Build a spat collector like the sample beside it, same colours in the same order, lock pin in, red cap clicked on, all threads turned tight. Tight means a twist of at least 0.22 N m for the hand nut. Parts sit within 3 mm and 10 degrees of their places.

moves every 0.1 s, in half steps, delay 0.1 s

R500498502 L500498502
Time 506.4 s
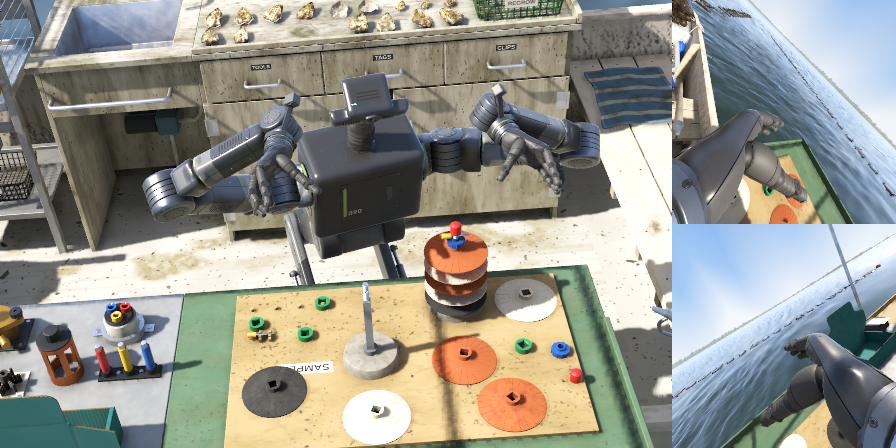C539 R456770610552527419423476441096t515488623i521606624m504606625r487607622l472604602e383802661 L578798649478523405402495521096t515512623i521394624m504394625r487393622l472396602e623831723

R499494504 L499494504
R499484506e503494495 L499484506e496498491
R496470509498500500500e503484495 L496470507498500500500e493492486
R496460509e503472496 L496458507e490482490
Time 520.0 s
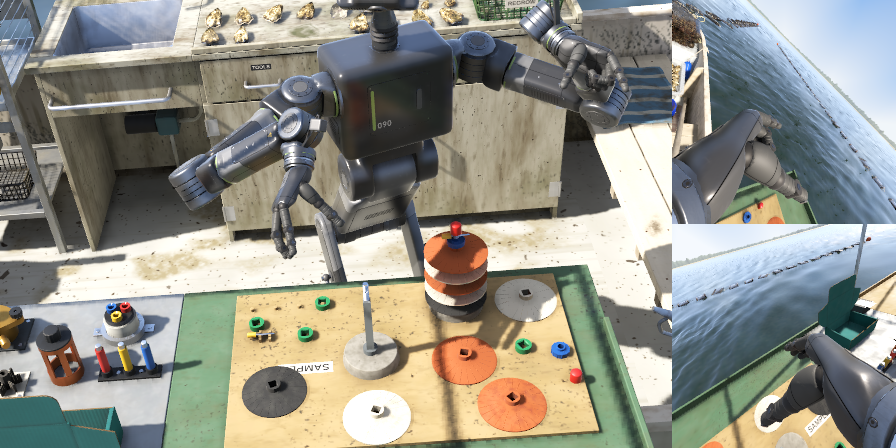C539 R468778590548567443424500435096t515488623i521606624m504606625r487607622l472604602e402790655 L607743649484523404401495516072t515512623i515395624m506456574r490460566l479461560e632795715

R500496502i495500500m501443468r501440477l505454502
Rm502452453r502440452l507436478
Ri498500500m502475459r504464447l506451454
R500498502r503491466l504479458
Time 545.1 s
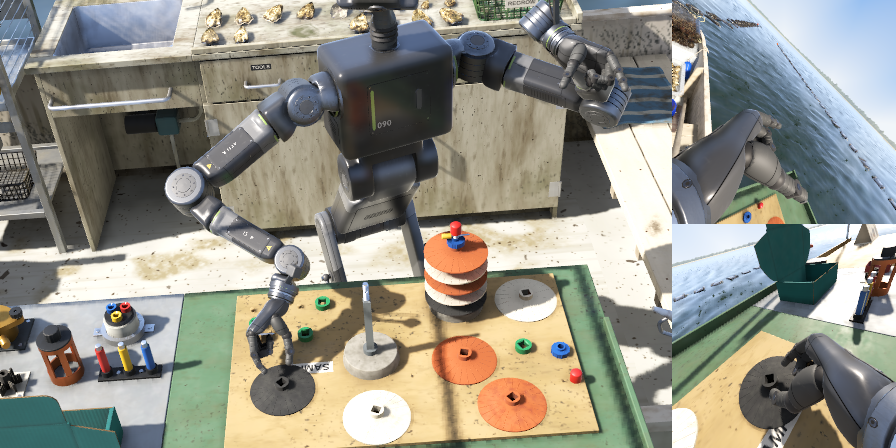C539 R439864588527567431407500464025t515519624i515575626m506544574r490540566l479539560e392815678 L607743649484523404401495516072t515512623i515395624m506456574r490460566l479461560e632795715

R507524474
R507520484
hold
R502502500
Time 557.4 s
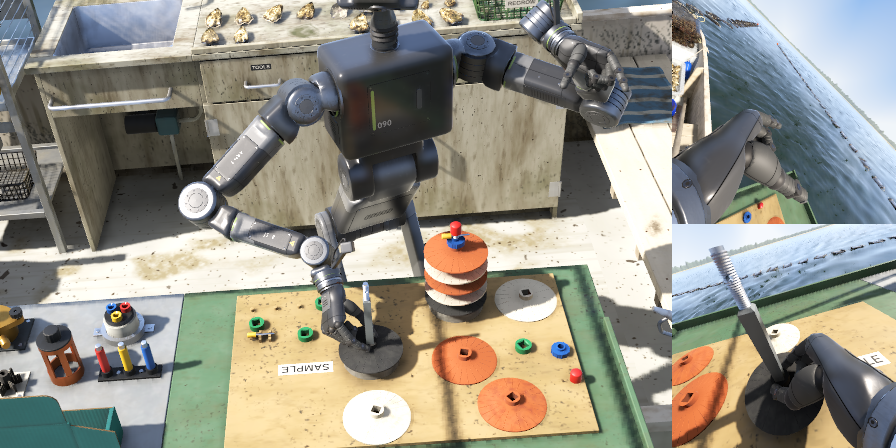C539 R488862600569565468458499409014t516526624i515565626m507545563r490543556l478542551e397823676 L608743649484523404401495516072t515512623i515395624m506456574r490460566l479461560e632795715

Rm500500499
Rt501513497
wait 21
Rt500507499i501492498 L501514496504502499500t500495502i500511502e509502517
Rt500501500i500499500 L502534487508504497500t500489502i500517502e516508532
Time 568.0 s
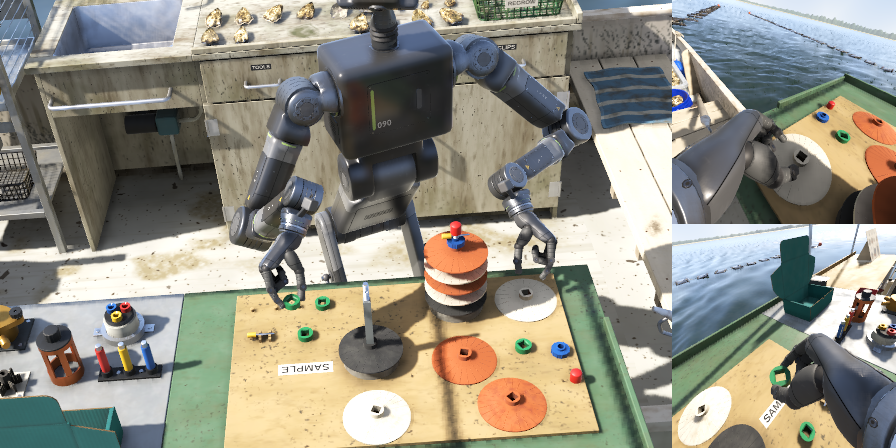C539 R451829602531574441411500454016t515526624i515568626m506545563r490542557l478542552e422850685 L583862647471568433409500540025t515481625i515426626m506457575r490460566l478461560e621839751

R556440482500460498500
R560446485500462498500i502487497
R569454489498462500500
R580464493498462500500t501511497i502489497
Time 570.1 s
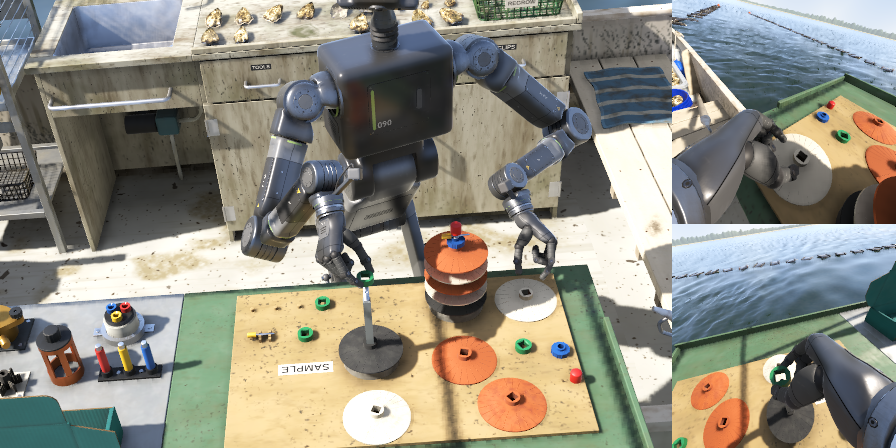C539 R488815600559574468451501413016t515525625i515569626m506544566r490542559l478540553e432841665 L583862647470568433409500540025t515481625i515426626m506457575r490460566l478461560e621839752

R499524504 L490526465498512500500
R500530502 L488526468498512500500
R500542500 L489526476500508500500
R500552500 L493522483
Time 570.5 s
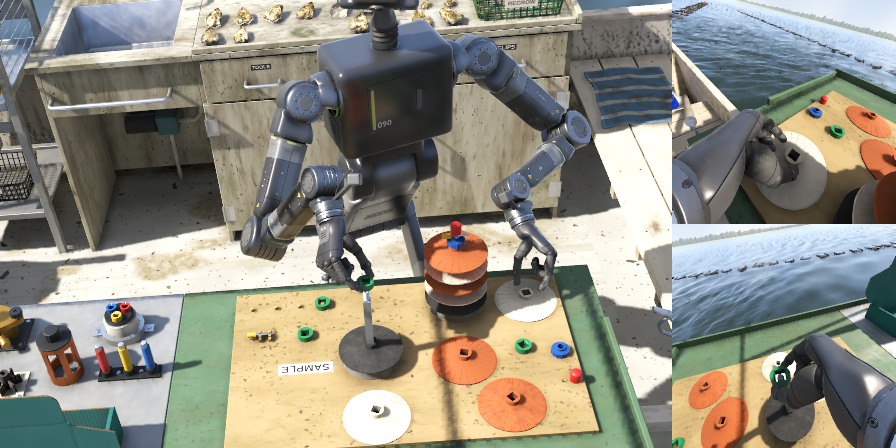C539 R488819601559574467451501413016t515525625i515569626m506544566r490542559l478540553e431844669 L581867641465568435412500547025t515481625i515426626m506457575r490460566l478461560e619840749

R500546502 L497512492
R500536502
R500532500
R500536500
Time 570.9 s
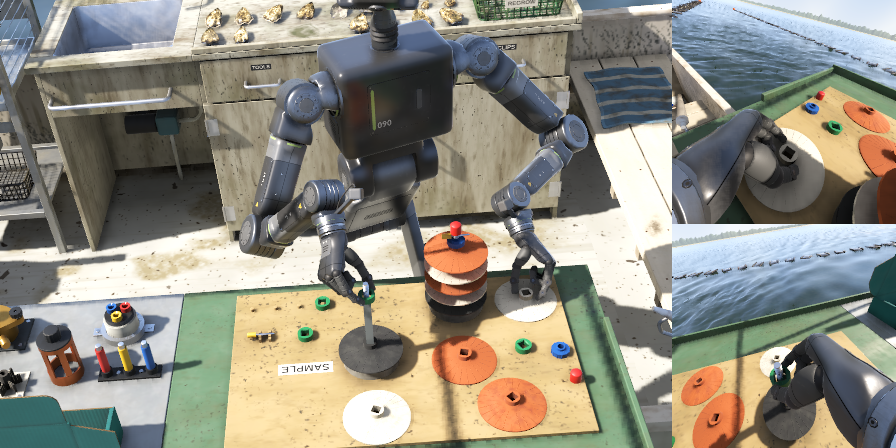C539 R488828601559573467451501413016t515525625i515569626m506544566r490542559l478540553e429848675 L580870638464568436413500548024t516481625i515426626m506457575r490460566l478461560e618842747

R500554502t501508498i501492498m500500501 L500500500
R500572502t501507498e485518550
R500586502e484520556 Lt499499500
R500588500t501507498i501491498e487518553
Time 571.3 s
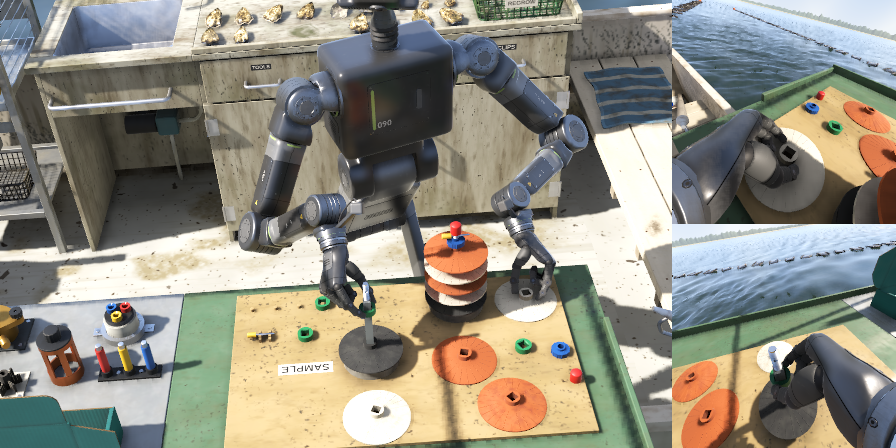C539 R488839601559574467451501413016t515526624i515569626m506544566r490542559l478540553e427851683 L580870638464568436412500548024t516481625i515426626m506457575r490460566l478461560e618842747

R500580500t501509498i501490498m500500499 Lt498499500
R500566502t501510498i501489498m500501498r500500499l501501499
R500548502t501509498i501490498r500501498
R500532502t501507499i501491499 Lt498501500
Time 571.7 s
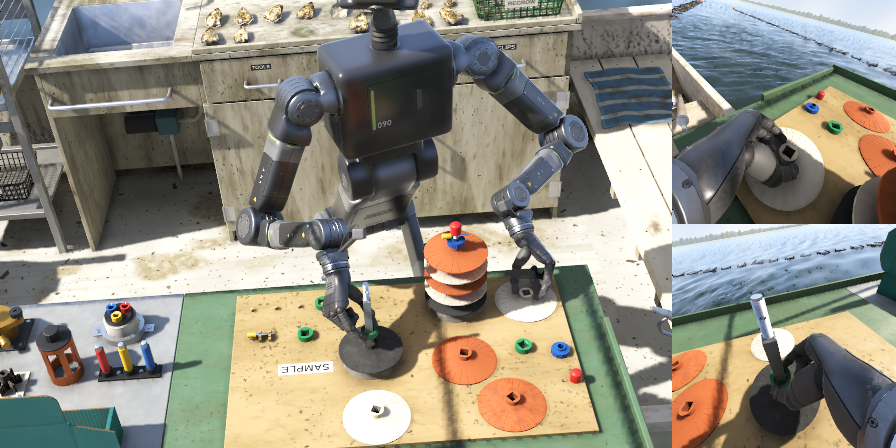C539 R488855601559573467451501413016t515526624i515569626m506544566r490542559l478541553e425854692 L580870638464568436412500548023t516480625i515426626m506457575r490460566l478461560e618842747

R500514500t500508499i501489498
R500504500t500509498i501488497m500500499l500500499 Lt498501499
Rt500509498i501490497
Rt500510497i501489497
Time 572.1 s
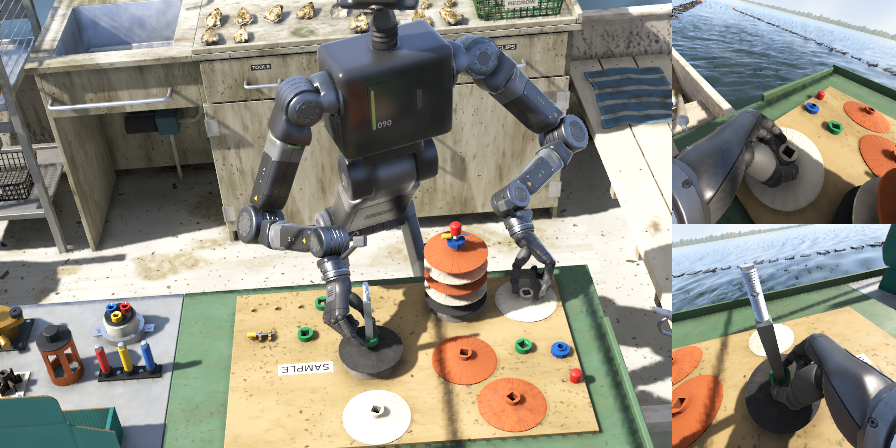C539 R488859601559573467451501413016t515526624i515569626m506545564r490543557l479541552e425855694 L580870638464568436412500548024t515480624i515426626m506457575r490460566l478461560e618842747

Rt501511497i502488497m500500499r500500499 Lt498501500
Rt501512497i502487497
Rt500506499i501493499 Lt499496501i500506500
Rt499500500i499500500m500500501r500500501 Lt500496501
Rt500499500i500501500 Lt500496500i500506500
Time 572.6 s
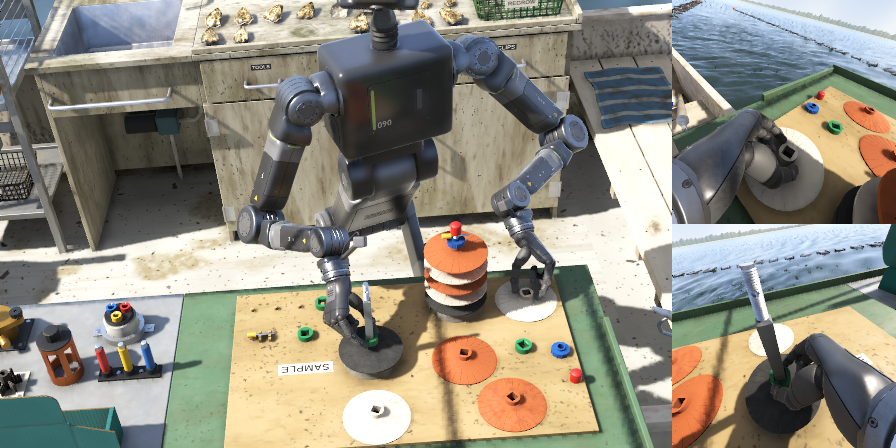C539 R488859601559573467451501413016t516526624i515569626m506545563r490543556l478541551e425855694 L580870639464568436412500548022t515480624i515428626m506457575r490460566l478461560e618842747

Rt500498500i500502500 Lt500494500i500507500
Rt500498500i500502500
Rt500497500i500502500 Lt499495500i500507500
Rt500492500i500507499m500499504r500499502l500500502 Lt499500499i500509499
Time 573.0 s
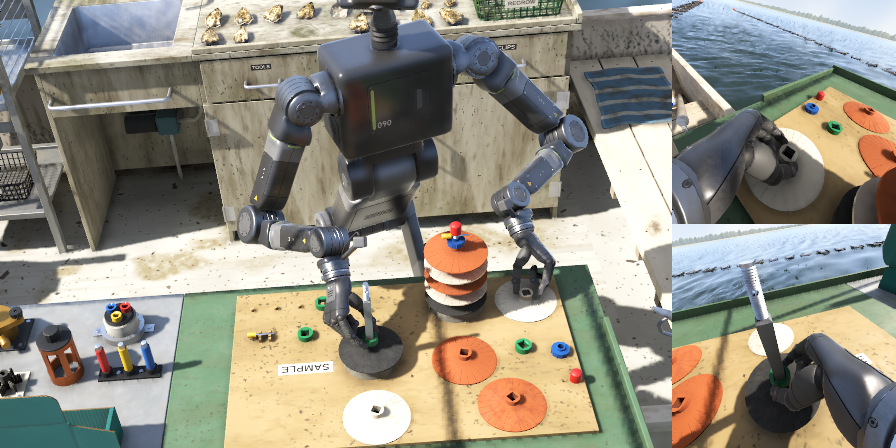C539 R488859601559574467451501413020t516524624i515572626m506545564r490543557l478541551e425855695 L580870638465568436412500548017t516477625i516433626m506457575r490460566l478461560e618842747

Rm500499506r500498504l500499503 Lt499495499i500507498l500500499
Rm500499507r500500504 Lt500488497i501511496m500500498r500500499l500500498
Ri500501500m500500506r499500504l501498505 Lt501481496i502513496m500500497r500500497l501500497
R492494503m500500504r499501503 L500494500t501480495i502514495
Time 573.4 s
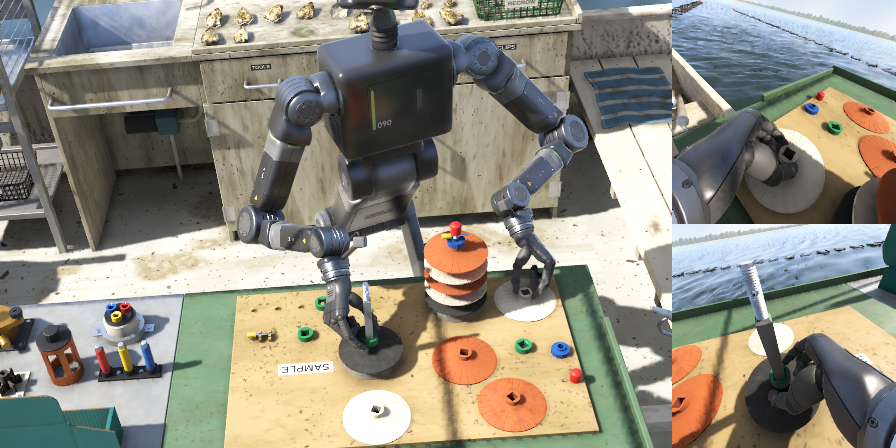C539 R488859601559574467451501413029t515517624i515578625m506544571r490542561l478540554e425855695 L580870638465568436412500548016t516477625i515436626m506456574r490460565l478461559e618842747

R480486512r500500502l500499504 L500482500t501482496m500500497r500500497l501499497
R462482523m500500501r500500502l500500502 L502462487t500486497i501513496m500500497r500500497
R445484535500504500500l500500502 L500442469500502500500t501491498i501509498m500500497l501500498e509484462
R429496546500510500500r500499501 L496426448500504500500t501493498i501508498m500500497r500500497l500500498e505480438
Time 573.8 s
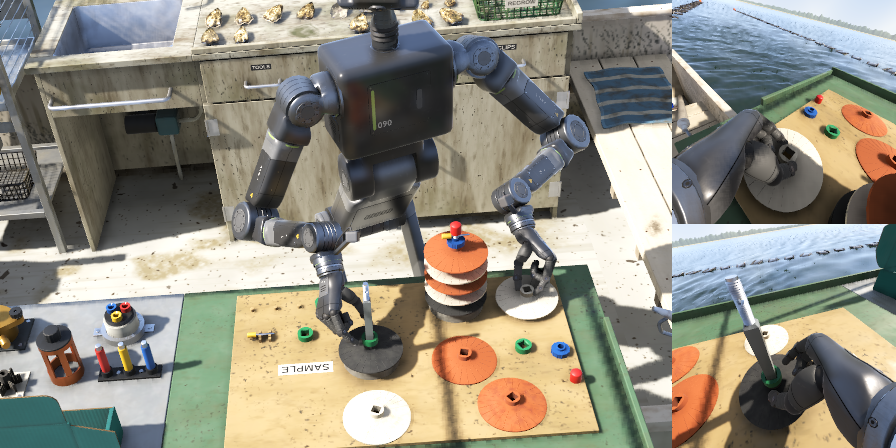C539 R483857604559574467450501413030t516516624i515578625m506544574r490542564l478539559e422854697 L580865637465568436412500548014t515475624i515435626m506456570r490460561l479460556e618841746

R414512554500514500500r500499501 L491414430t502491498i502510498m500500497l500500498e497480419
R405524558500516502500 L482410422500504500500t502489498i502511497m500500497r500499497l500500498e487480407
R403530561500516502500r500499501 L472410424500504500500t502487498i502513497m500500497l500499498e478478404
R405530560498518500500 L460410428500504500500t502486497i502514496m500500497e470476402
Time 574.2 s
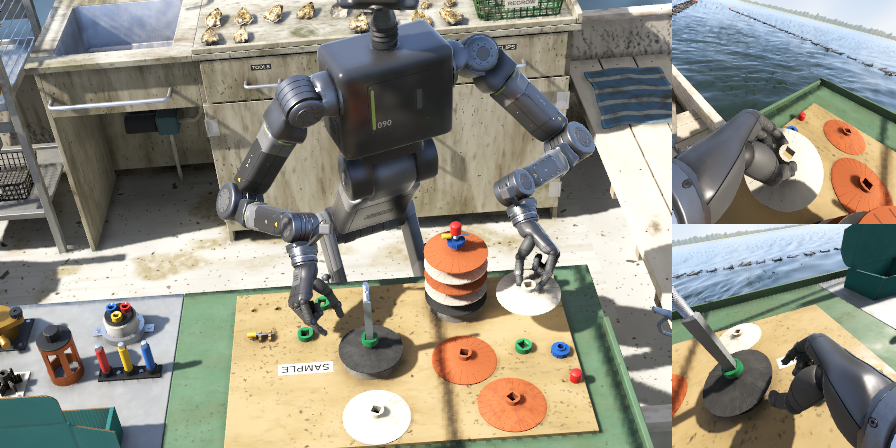C539 R466860614555574461442501418030t516516624i515578625m506544574r490541565l479539560e412851712 L577849623463568437414500551015t515475624i516435626m506456566r490460558l479460553e618837731

R411530557498518500500 L449414432500504500500t502485496i502515495r500499499e464474403
R428524548500518502500 L438418438500506500500t502484496i502516495m500499498r500499499l500499499e456472404
R450514536500514502500 L429422444e449470410
R471506522500510500500 L420426450498504500500r499499499l500499499e441468413
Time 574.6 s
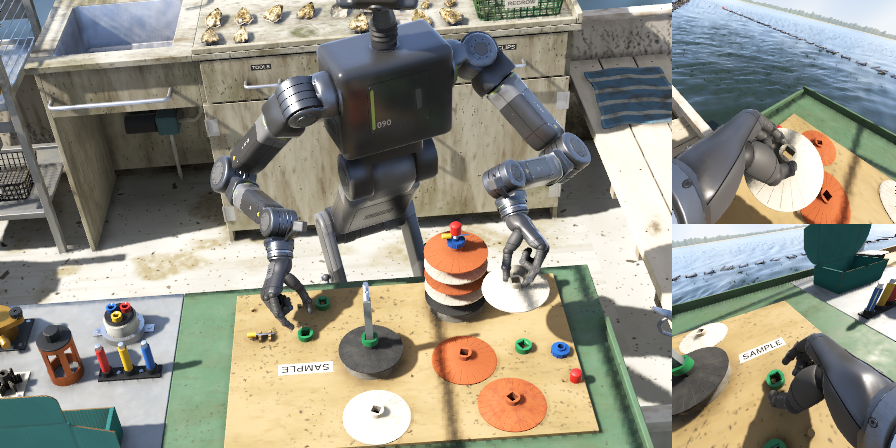C539 R449865624550574455433500426030t516516624i515578625m506544574r490540566l479539560e407845733 L566832610461568438416500554014t515475624i515435626m506456563r490458557l478459552e611832712

R487502508 L413434457498504500500r499499499e438468420
R498500502 L406440465500506500500e434468427
L399444472500506500500e428466432
L394450477500506500500e424466439
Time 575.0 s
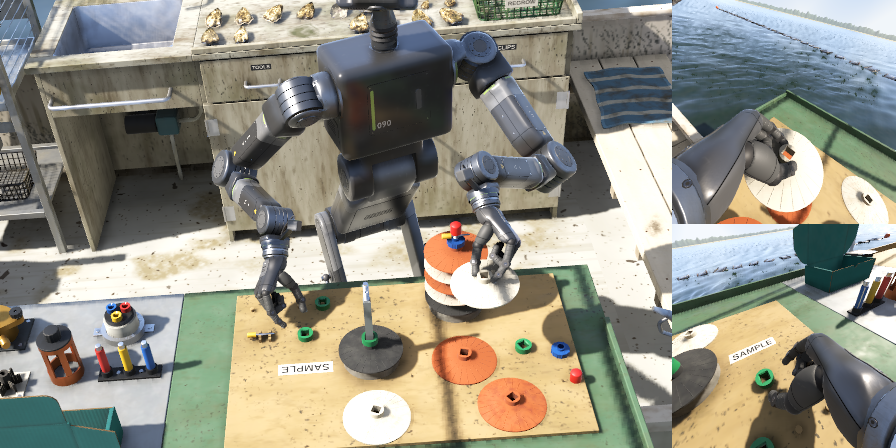C539 R446866626549574453431500428030t516516624i515578625m506544574r490540566l479539560e407844738 L548819602459568440417500556015t515475624i515435626m506455563r490458556l478458551e599826695

L391458484500506500500e421468447
L390464488500506500500e422466453
L387472494500506500500e435450457
L384480499498506500500e448434459
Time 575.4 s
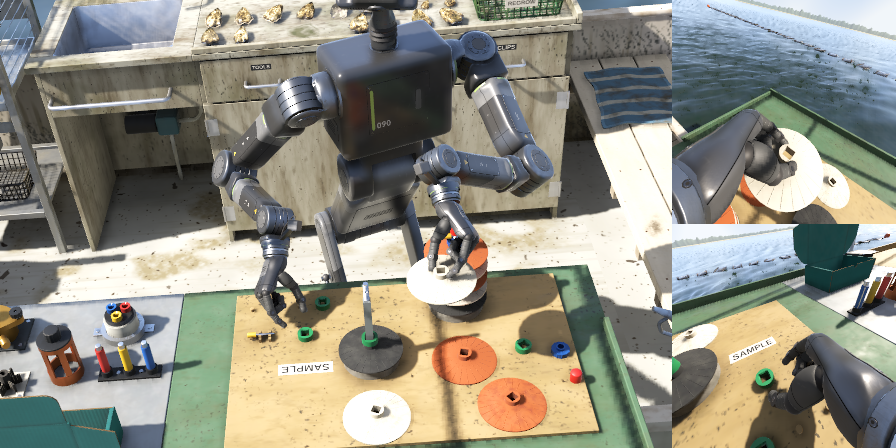C539 R446866626549574453431500428030t516516624i515578625m506544574r490540566l479539560e408844738 L525812598456568442420500560015t515475624i515435626m506455563r490458556l478458551e584819684

L385488503498508500500e452420460
L390498508500508500500e451424466
L397506513500506500500e448428473
L415510514500506502500e454442482
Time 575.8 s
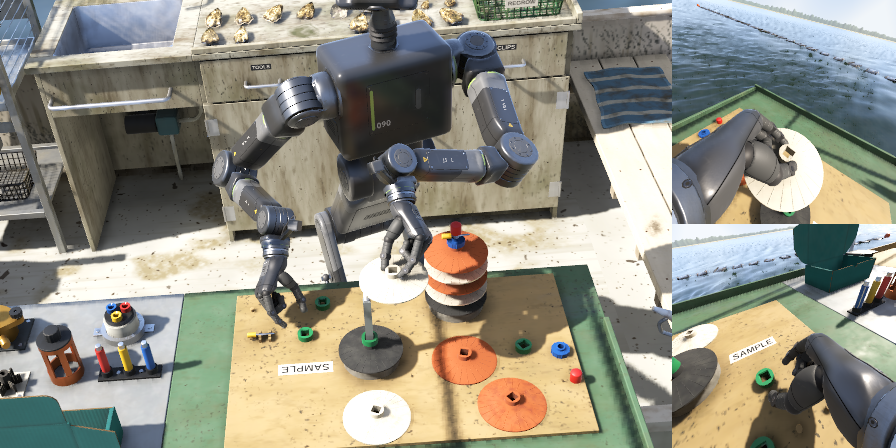C539 R446866626549574453431500428030t516516624i515578625m506544574r490540566l479539560e408845738 L502810599454568443423501564015t515475624i515435626m506455563r490458556l478458551e573804676

L437510512e463452488
L467506508502504500500e479470494
L489502504e487484496
Lt502489498i501511497r500499500
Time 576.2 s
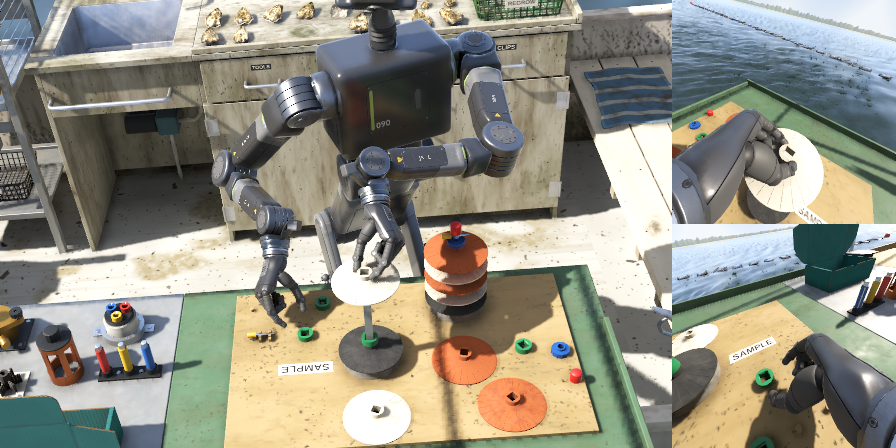C539 R446866626549574453431500428030t516516624i515578625m506544574r490540566l479539560e408844738 L490812601452568445424501566015t515475624i515435626m506455563r490458556l478458551e566795673

Lt502492498i501508498
Lm500500501r500500501l501501501
hold
Li501508498m500500502
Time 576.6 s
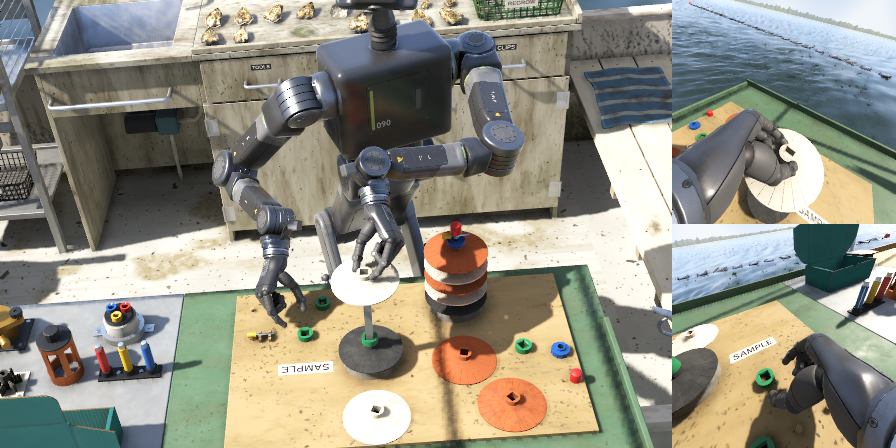C539 R446866626549574453431500428030t516516624i515578625m506544574r490540566l479539560e408844738 L490812600452569445425501566015t516475624i515435626m506455563r490457557l478458552e566794673

hold
L504496501
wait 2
L502498502
hold
R504500497 L502500502
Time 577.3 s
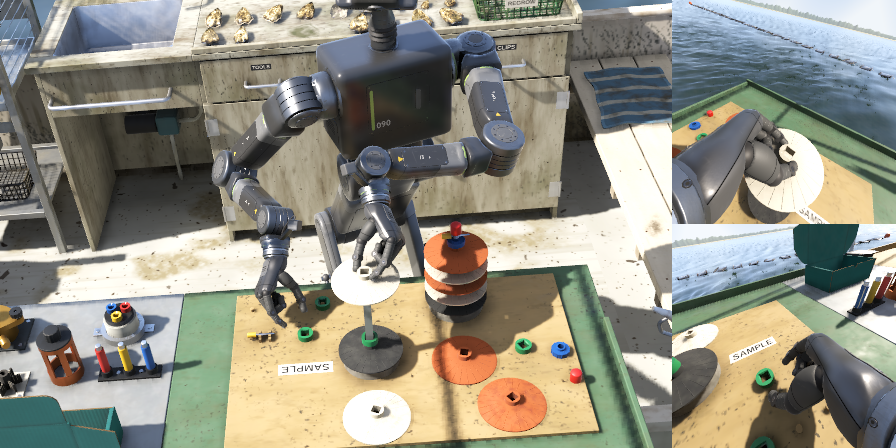C539 R446866626549574453431500428030t516516624i515578625m506544574r490540566l479539560e408844738 L490812601452568445425500566015t516475624i515435626m506455565r490458557l478459552e566794673

R512508488 L504510499496498503500e500502500
R520516478500500502500 L504520499495496505500e500504500
R525524471 L504526499497496505500e500502500
R525526471 L504526499e502496500
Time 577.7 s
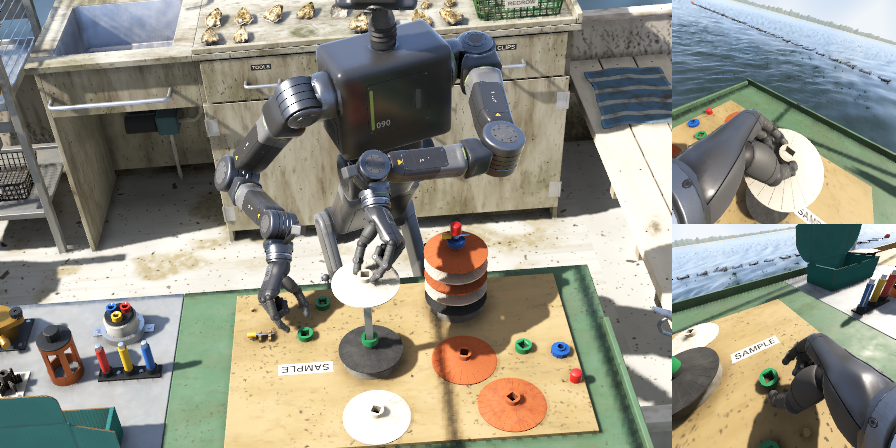C539 R449868623549574453431500428030t516516624i515578625m506544574r490540566l479539560e409846735 L491815601452566443424500564015t516475624i515435626m506455565r490458557l478459552e567794673

R520524478 L504534499
R516520487 L502544502
R509512494 L500548502
Rt499500500 L502542502
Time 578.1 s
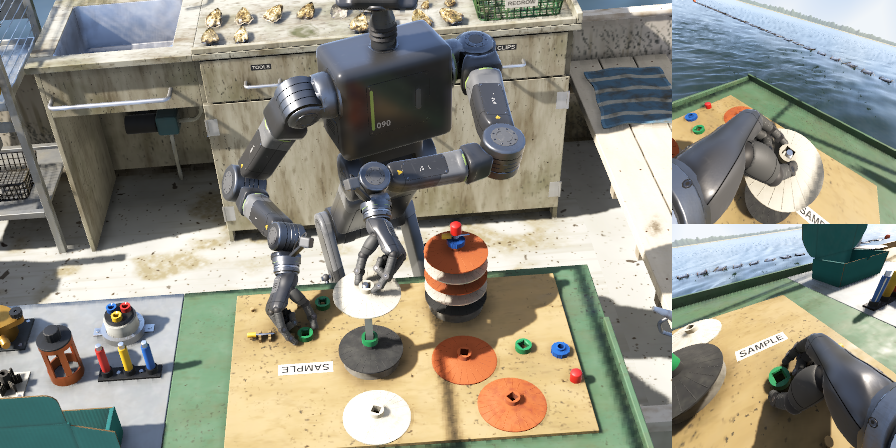C539 R452873619548574453431499428030t516516624i515578625m506544574r490540566l479539560e413851731 L491822600452566442423500564015t516475624i515435626m506455565r490458557l478459552e567796673

L502536502
Rt498499500 L502532500
L502542500
L504558499t499492499r500500501l500500501
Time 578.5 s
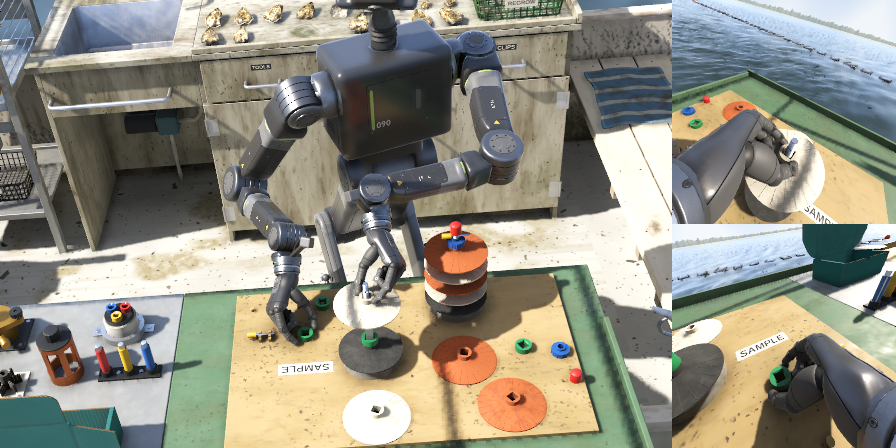C539 R452873619548574453431499428029t516516624i515578625m506544574r490540566l479539560e414851731 L490830601452566442423500564015t517475624i515435626m506455565r490458557l478459552e567801674

L504576499
Rt497499500 L504586499t499491498i501509498e487560519
L504580499e484570525
L504570499i501507498l501500499e486562525
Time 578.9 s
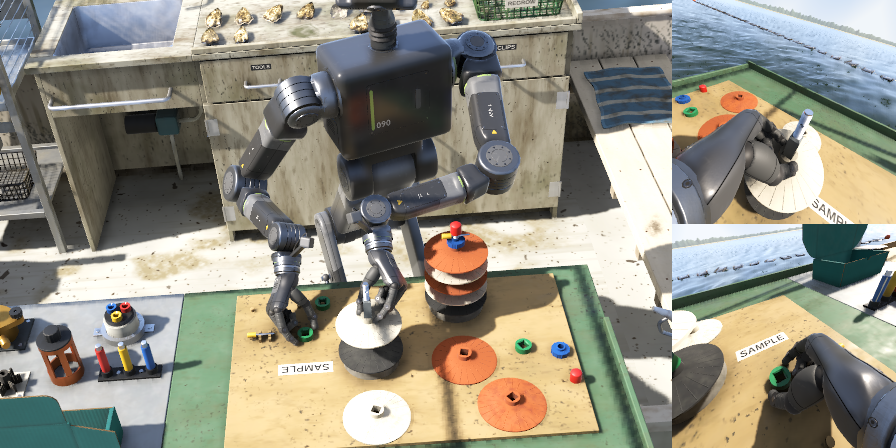C539 R452873619548574453431499428029t516516624i515578625m506544574r490540566l479539560e414851731 L491845600452566442423500564016t516476625i515435626m506455565r490458558l478459553e566810677

L504550499t499489498i501509498r500500499
Rt496498501 L504532501t500488497i502510497m500500499
L504514501t500489498i502509498
L504504499t500488497i502510497r500499499l500499499
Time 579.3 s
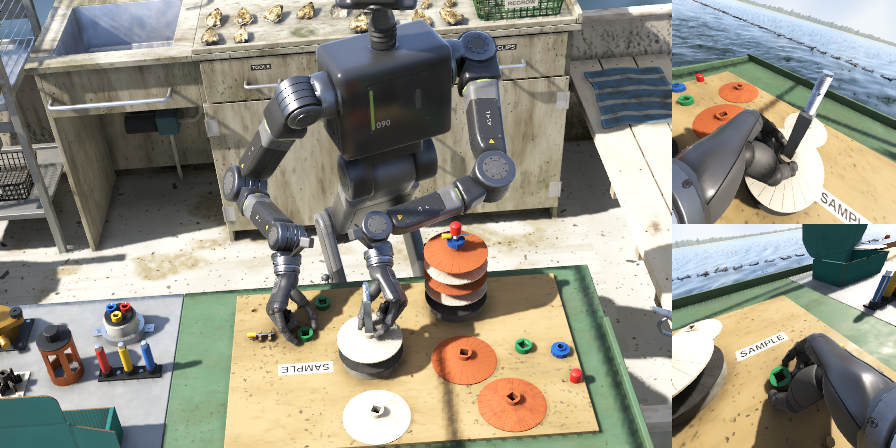C539 R452873619549574453431499428029t516516625i515578625m506544574r490540566l479539560e414851731 L491855601452566442423500564015t516476624i515435626m507455564r490458557l479459552e564819681

Rt496498500 Lt500487497i501512497m500500499
Lt499485496i501513496r500499499
Rt495497499 Lt500484496i502514496
Rt498505499i500495500 Lt500492498i501507498
Lt501500500i501500500
